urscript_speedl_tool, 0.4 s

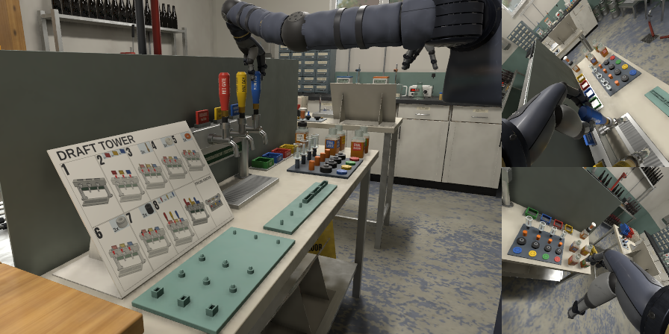R 632 7 1471, 0 100 0, -65 0 76, 96, tips 15 -12 123, 21 106 124, 4 106 125, -13 107 122, -28 104 102. L 17 37 1309, 1 100 -2, -52 -1 -86, 26, tips 15 -25 124, 24 -66 125, 7 -66 125, -10 -43 56, -22 -42 51. Base. Camera 1233, 0 26 97, 100 0 0

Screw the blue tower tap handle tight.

speedl(in_tool([0.000, 0.000, 0.000, 0.00, 0.00, 0.00]), a=5) # right
rq_move(0) # right
set_thumb([0.000, 0.000, 0.000]) # right
set_index([0.000, 0.000, 0.000]) # right
set_middle([0.000, 0.000, 0.000]) # right
set_ring([0.000, 0.000, 0.000]) # right
set_little([0.000, 0.000, 0.000]) # right
speedl(in_tool([-0.002, 0.001, 0.000, -0.01, 0.01, -0.59]), a=5) # left
rq_move(163) # left
set_thumb([0.000, 0.026, 0.004]) # left
set_index([0.001, -0.023, 0.002]) # left
set_middle([0.000, -0.020, 0.002]) # left
set_ring([0.001, 0.003, 0.003]) # left
set_little([0.000, 0.002, 0.003]) # left
set_base([0.000, 0.000, 0.000])
